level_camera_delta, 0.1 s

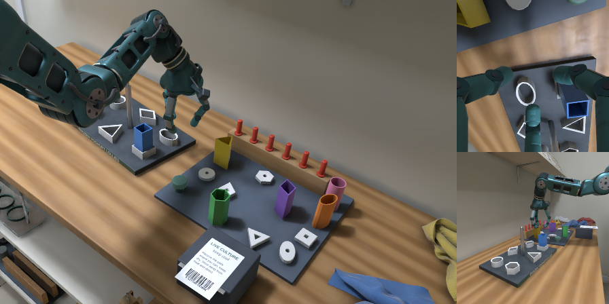R -62 581 867, -1 100 -1, -99 -1 -13, 51, tips 0 -34 153, 29 17 153, -29 17 152. Base. Camera 711, 6 61 79, 100 -10 0

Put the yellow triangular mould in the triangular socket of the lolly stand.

R563503497501493500499i500500500m500500500 B500500500
